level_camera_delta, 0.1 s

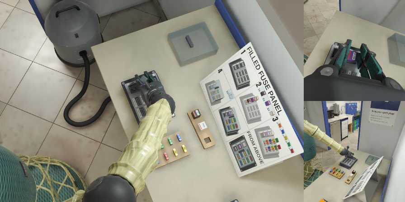R -5 1215 534, -30 64 71, 92 0 39, 27. Camera 1297, 2 94 34, 100 -2 0

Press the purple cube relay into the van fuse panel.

R499515504500500500474
